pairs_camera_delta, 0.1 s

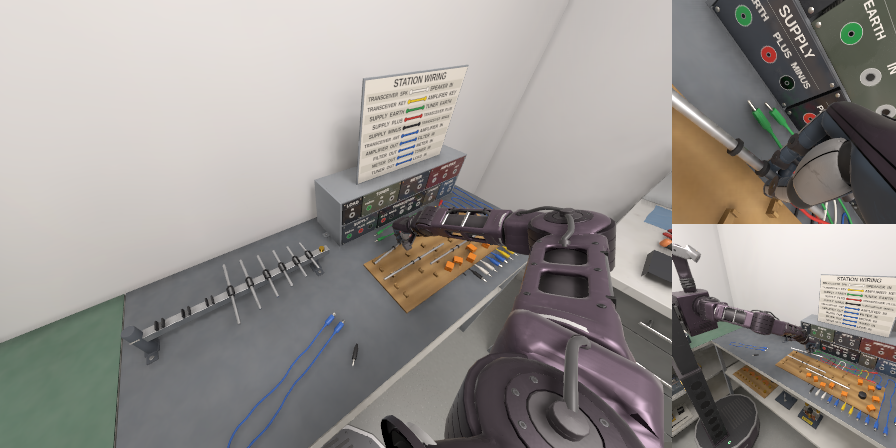R 224 54 766, 23 62 75, -53 -56 63, 4, tips 11 29 105, 19 44 106, 5 47 105, -9 34 49, -18 34 44. Base. Head -28 42. Camera 1462, 0 -74 -67

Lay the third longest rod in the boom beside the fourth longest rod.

position x=-3 y=-9 z=-9 grip=-4 thumb thumb_x=+3 thumb_y=+11 thumb_z=-4 index index_x=-1 index_y=-2 index_z=-1 middle middle_x=+0 middle_y=-2 middle_z=-1 ring ring_x=+0 ring_y=+0 ring_z=+0 little little_x=+0 little_y=+0 little_z=+0 | base forward=+0 left=+0 turn_left=+0.0 | head pan=+0.1 tilt=+0.0
